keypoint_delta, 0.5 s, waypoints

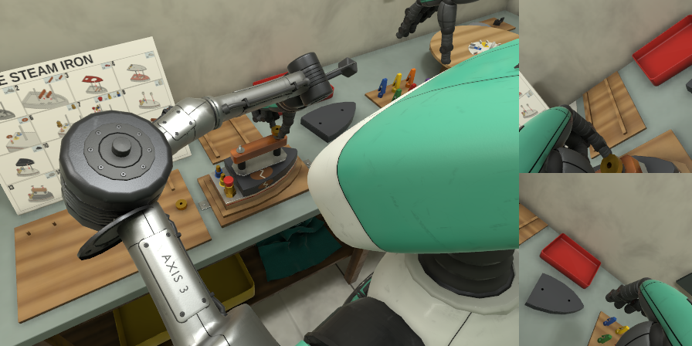R 319 352 650, 0 100 0, -45 0 89, 96, tips 15 -12 123, 21 106 124, 4 106 125, -13 107 122, -28 104 102. L 29 497 571, 0 100 5, 53 4 -85, 10, tips 15 -30 124, 15 -63 125, 7 -45 62, -10 -43 56, -22 -42 51. Base. Camera 655, -1 75 67, 100 2 0

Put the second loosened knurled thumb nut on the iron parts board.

R500500501 L505499503494499512487500474t502484496i502515495m500500500r500500500l500500500
